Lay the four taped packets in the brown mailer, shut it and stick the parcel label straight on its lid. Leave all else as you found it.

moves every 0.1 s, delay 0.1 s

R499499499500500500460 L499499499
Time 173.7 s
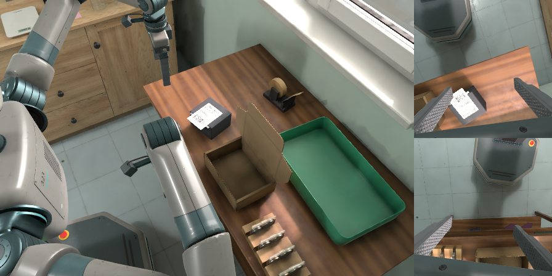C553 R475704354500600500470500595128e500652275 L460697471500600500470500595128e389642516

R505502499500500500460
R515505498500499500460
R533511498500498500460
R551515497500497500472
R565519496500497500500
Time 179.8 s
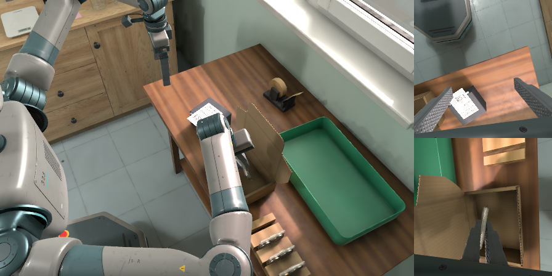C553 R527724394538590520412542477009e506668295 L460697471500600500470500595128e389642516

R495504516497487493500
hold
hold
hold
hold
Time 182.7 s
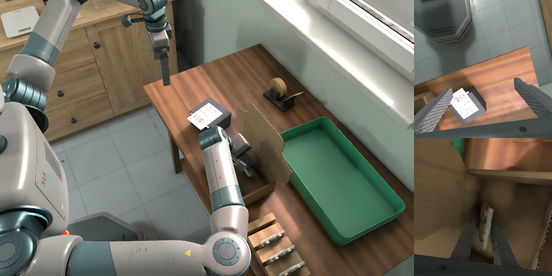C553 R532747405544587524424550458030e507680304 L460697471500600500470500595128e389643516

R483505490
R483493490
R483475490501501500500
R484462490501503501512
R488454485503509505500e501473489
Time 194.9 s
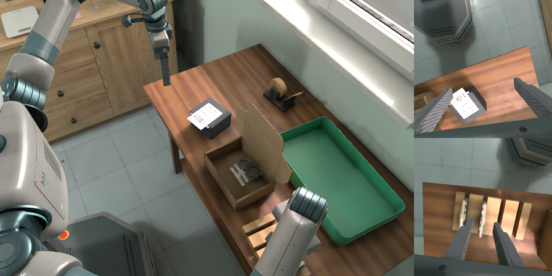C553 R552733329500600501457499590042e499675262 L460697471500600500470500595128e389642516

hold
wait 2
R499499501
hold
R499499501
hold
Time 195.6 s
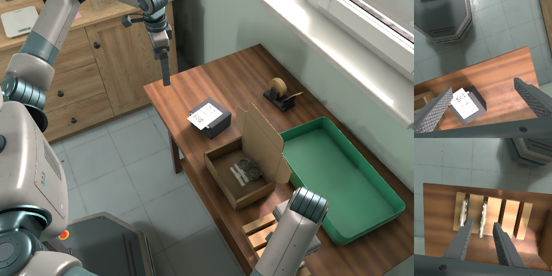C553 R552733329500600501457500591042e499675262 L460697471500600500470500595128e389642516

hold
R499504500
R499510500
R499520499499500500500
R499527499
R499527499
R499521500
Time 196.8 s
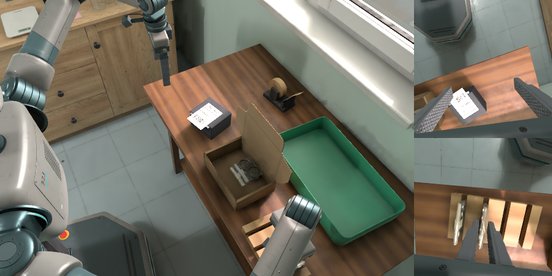C553 R552744329500600499458501591010e499681262 L460697471500600500470500595128e389642516

R499498500
R499493500
R499484500
R498471502501497499500
R497460505501493498500e501480501
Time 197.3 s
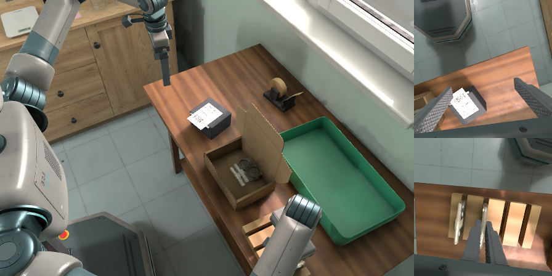C553 R552742329500600499458501591009e499680262 L460697471500600500470500595128e389642516

R492454515502484495500
R487454527503475493500
R482461540502468490500
R479469550502465489500
R477479557501463488500
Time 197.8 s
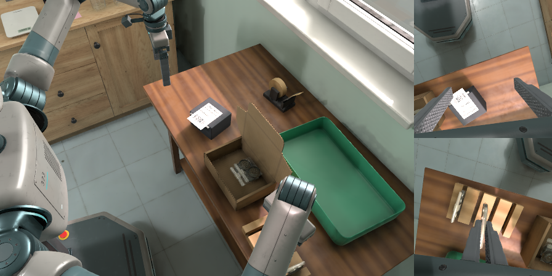C553 R549726336507600503438502578009e499673263 L460697471500600500470500595128e389642516

R476485561501463487500
R475491562500462486500e509496528
R475495563499463486500e509494531
R476498563497463485500e510497537
R476502563496464485500e509499539 Le503502500
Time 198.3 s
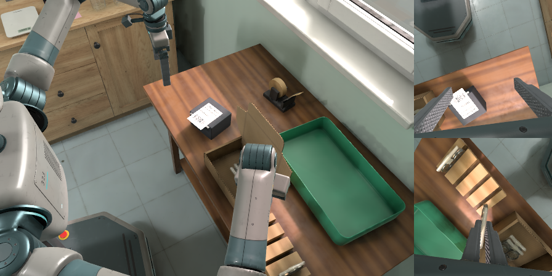C553 R540720361522597511408517536009e502670273 L460697471500600500470500595128e389642516

R476504563495464484500
R477508563494465483500
R477510562493465483500
R478512560493467483500
R481512549494472485500
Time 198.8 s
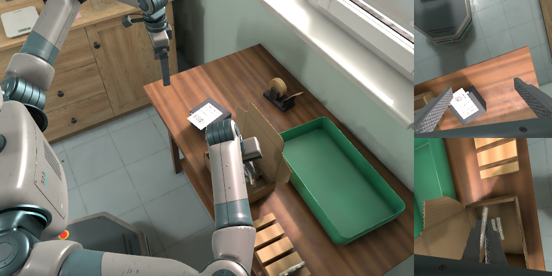C553 R531722387536591518409539486009e506670290 L460697471500600500470500595128e389642516

R486510537495479488500
R492506522497487493500
hold
hold
R499499499
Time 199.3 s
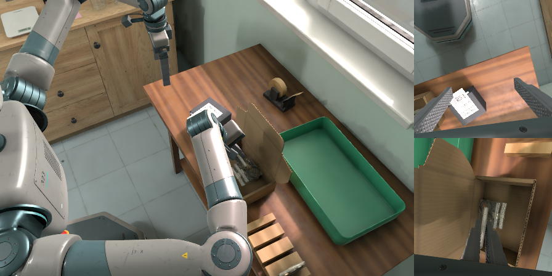C553 R525726402544587523423550459009e507671302 L460697471500600500470500595128e389642516

hold
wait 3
R500499498
hold
hold
R499499498
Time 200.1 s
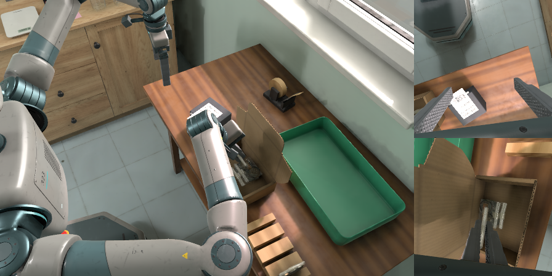C553 R525726402544587523424550459009e507671302 L460697471500600500470500595128e389642516

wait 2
R501503500
R504508501
R509516504
R513522506501499499500e501513505
R515526507
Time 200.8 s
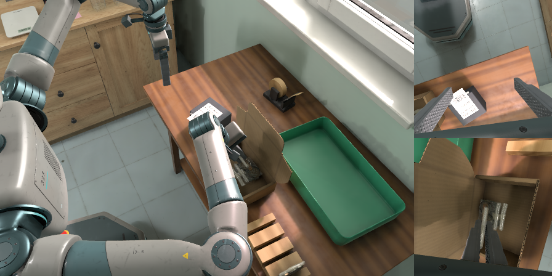C553 R527730403544587523424549459009e507672302 L460697471500600500470500595128e389642516

R516527508
R513523506
R510517505
R505510502
R501504501500500500521
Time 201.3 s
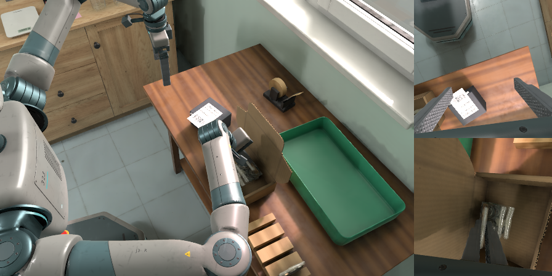C553 R533739405544586524424550458009e507678304 L460697471500600500470500595128e389642516

hold
R500499499
hold
hold
R497502497
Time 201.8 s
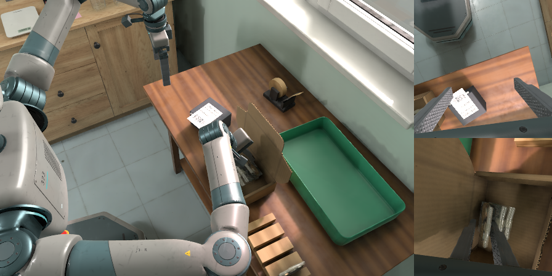C553 R533740406544587524424550458030e507679305 L460697471500600500470500595128e389642516

R494505496
R489510493
R486513492
R483508490
R481499489501500500512
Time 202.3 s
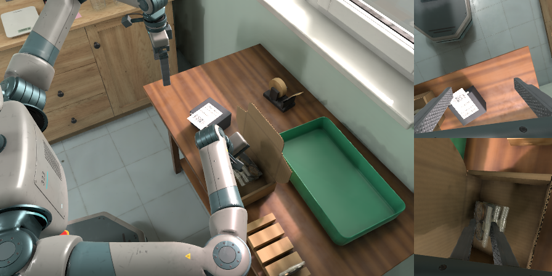C553 R530744404544586524424550458030e507681303 L460697471500600500470500595128e389642516

R481482487501502501500
R483468482502506503500
R491460471504513508500
R500462459506521512500e499481468
R512471445507528516500e497487457
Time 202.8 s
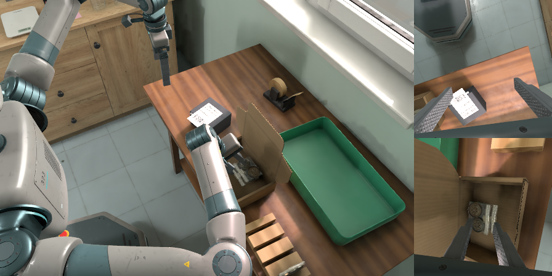C553 R524735397542588523419548466042e507678298 L460697472500600500470500595128e389642516

R520482436508533518500e494494451
R526491431507535518500e492500448
R529498429506536517500
R530501430505536517500
R531504430504537516500
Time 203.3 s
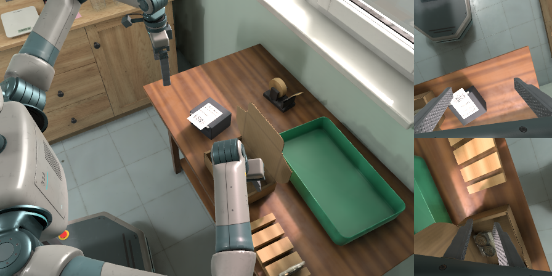C553 R533729371529594516405528512042e504675279 L460697471500600500470500595128e389643516

R531505430503537515500
R531506430502537515500
R531506430500537514500e490501474
R531505430499538513500e492498479 Le502498499
R531504430498538512500e493495483
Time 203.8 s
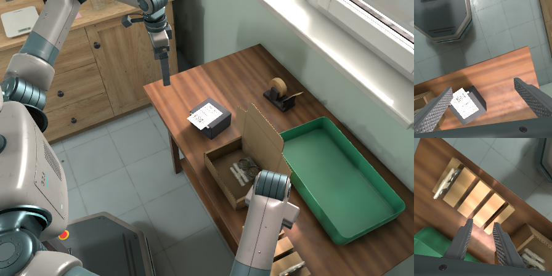C553 R546731343514599508420506560042e499677263 L460697471500600500470500595128e389642516

R529503432497537512500e495499489
R524501443497531510500e498497495
R518500456497524507500e499497498
R510499474498514504500e501499502
hold
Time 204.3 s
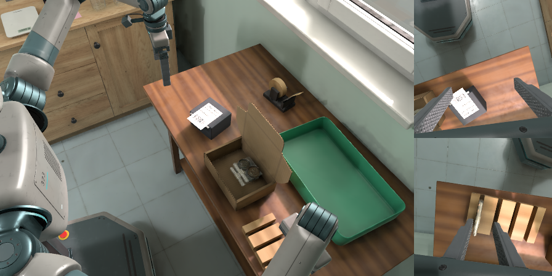C553 R557733319501600501454499589042e497676258 L460697471500600500470500595128e389642516

R501499496499502500500
hold
hold
R499499500
hold
hold
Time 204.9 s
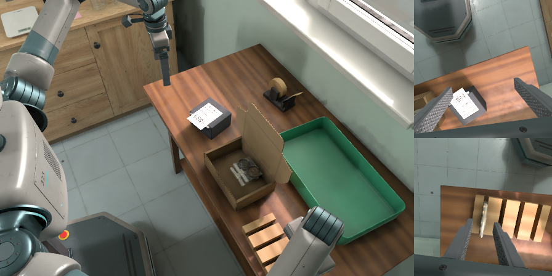C553 R557733317500600500457500590042e497676258 L460697471500600500470500595128e389642516

R499498501
hold
hold
R499504500
R499510500
R498520500
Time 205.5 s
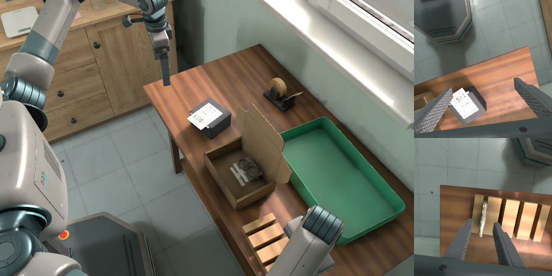C553 R557733318500600500457500590042e497676258 L460697471500600500470500595128e389642516

R498527500
R498527500
R499522500
R499512500
R499505500500501500460
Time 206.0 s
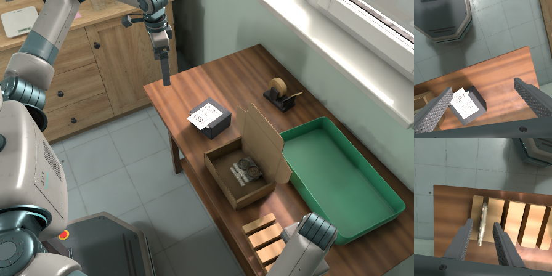C553 R557743318500600500457500590042e497680258 L460697471500600500470500595128e389642516

R499501500500501500460
R499499500500500500473
hold
R499498500
R499492500
R499484500
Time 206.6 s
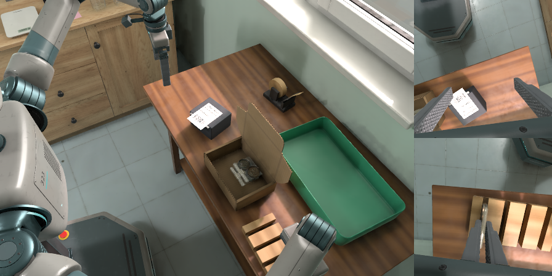C553 R557744318500600500458500591009e497681258 L460697471500600500470500595128e389642516

R498470502500497499500
R496459506501493498500e502481502
R491453519502484495500e502478503
R486453533503475493500
R480461549503468490500
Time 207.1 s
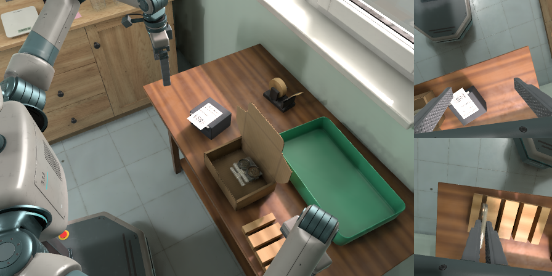C553 R556733320502600501451500587009e497676258 L460697471500600500470500595128e389642516

R476471560502464489500
R473481567501463488500
R472487570501463487500e510497525
R472492572500463486500e511496530
R471496572499463486500
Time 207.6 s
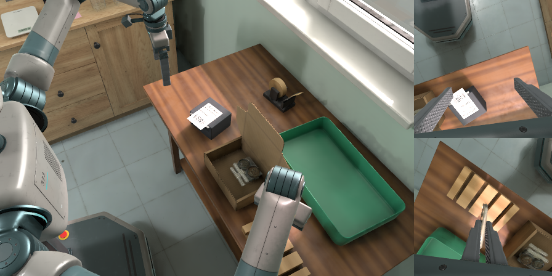C553 R548721344516598508417509555009e499672264 L460697471500600500470500595128e389642516

R471500572497463485500
R471502572496464484500
R471504572495464484500
R471506571495464483500e510501550
R472509570494465483500e508500552 Le503502500
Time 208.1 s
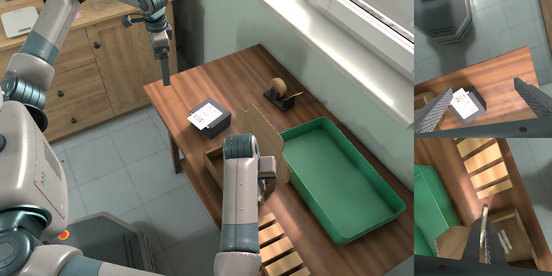C553 R536721373531594515405530506009e504671280 L460697471500600500470500595128e389642516

R473511567493467483500e506499553
R477511557494472485500
R482508544495479488500
R489504525497487492500
R494502511
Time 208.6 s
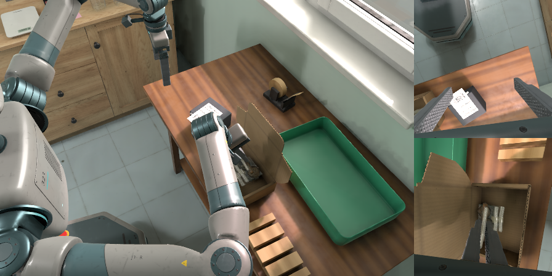C553 R527725399542588523420548464009e507671299 L460697472500600500470500595128e389643516

hold
hold
hold
hold
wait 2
R500499497
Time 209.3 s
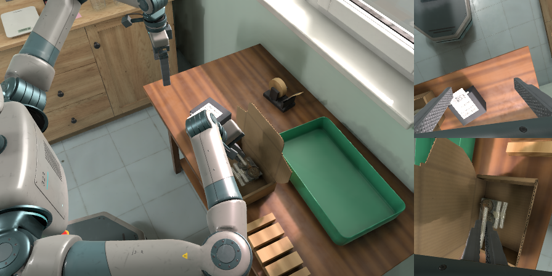C553 R525726402544586524424550459009e507671302 L460697471500600500470500595128e389643516

hold
hold
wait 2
R501502500
R504506502
R509513504
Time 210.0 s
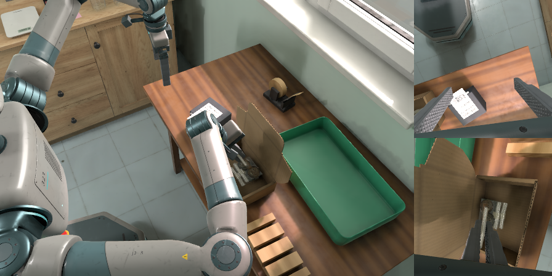C553 R525726402544586524424550459009e507671301 L460697471500600500470500595128e389643516

R513518506
R515522507
R516523507
R513520506
R509514504
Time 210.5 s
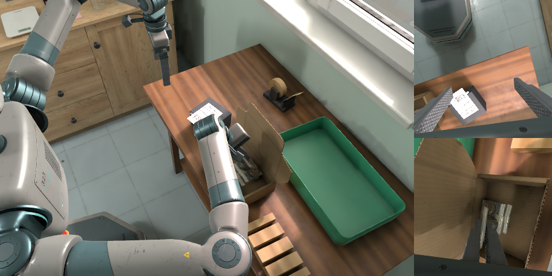C553 R531734405544587524424550459009e507676304 L460697471500600500470500595128e389643516

R505507502
R502503500500500500521
hold
hold
R499499499
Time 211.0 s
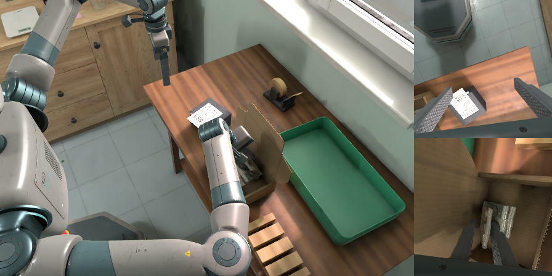C553 R533738406544587524424550459030e507679305 L460697471500600500470500595128e389643516

hold
R497501498
R494505496 L501499498500501500460
R489510493 L506499495501504500460
R486513491 L515500491501509500460
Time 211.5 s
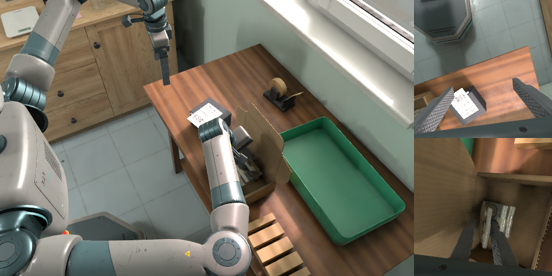C553 R533738406544587524424550458030e507679305 L460697471500600500470500595107e389643516

R483508490 L528501485501517501460
R482498489 L540502480501524501462
R482481486500500502500 L548503476502528501500e554492477
R486466483498500503500 L551504474502530501500e556494474
R494454476495501506500 L551503473502531501500e556495471
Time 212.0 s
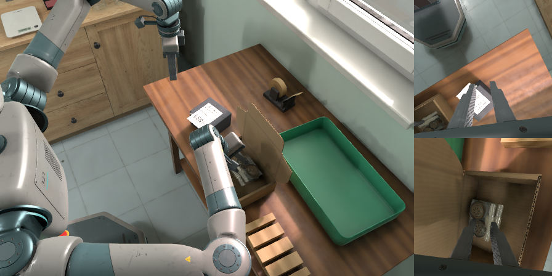C553 R526740402544587524424550459030e507680301 L472698466498600501493499600030e402641511

R503450471493501509500 L551503473502531501500e555499469
R512449466491501511500 L552504474502531501500e554501466
R520449463490501513500 L553504474502531501500e553503464
R525451463489500513500 L552504474502531502500e551503461
R531454464489500513500 L552503474501531502500
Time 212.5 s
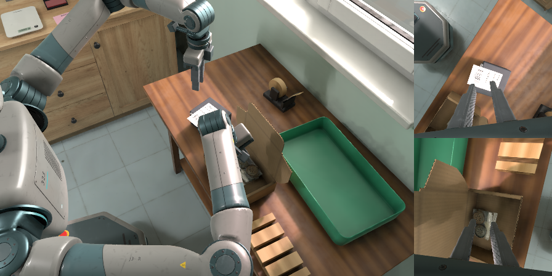C553 R528721391534593515418537455030e506666296 L493700456497600504536497593030e424640499

R537459468489501513500 L552503474501531502500
R544463475489501513500 L552503474501531502500
R546472487490501512500 L548503476501529502500
R546481498491501510500 L543503479501526502500
R542489506492501508500 L538502482501523501500
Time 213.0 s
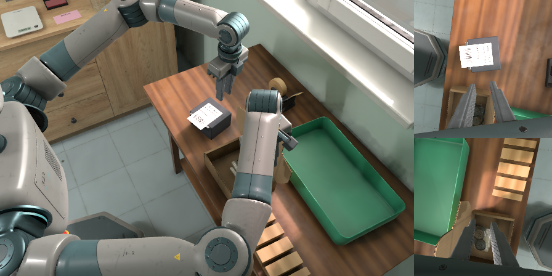C553 R544705379515599500413513452030e505656300 L514701445495600507572499569030e443642481

R535494511493501507500 L531501485501519501500
R524498511495500504500 L522501489501514500500
R513499508497500502500 L512500493
hold
hold
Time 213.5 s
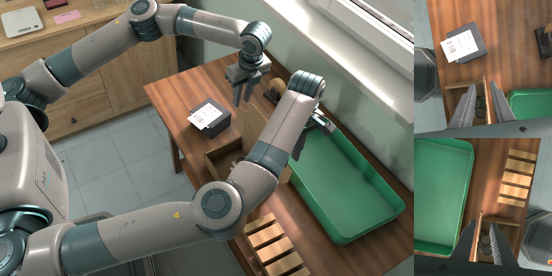C553 R558702382504600492412499452030e503653322 L527702439495599509587500549030e453644468

hold
L499499500500500500500
hold
hold
hold
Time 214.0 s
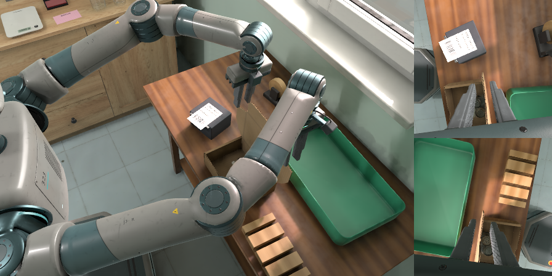C553 R558702382504600491412500452030e503653323 L527702439495599509588500548030e453644468

hold
hold
R498500500 L498498499
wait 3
R498502499 L499502500
R498507499 L499507500
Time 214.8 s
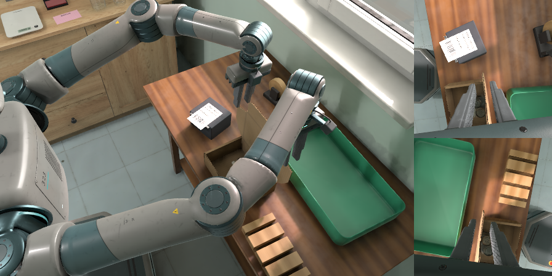C553 R558702383505600491412500452030e503653323 L527702439495599509588500548030e453644468

R498514499 L499514500e502507500
R499520499 L499520500
R499524499499500499500e502512499 L499525501
R499524499 L499526500
R499520500 L499522500
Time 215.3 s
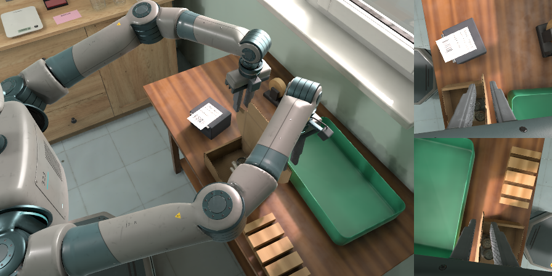C553 R558709382505599491412500452030e504656321 L527709439495599509588500548030e453647469

R499515500 L499515500
R499509499 L498509500
R498504499500500500470 L498504500500500500470
hold
R498499500
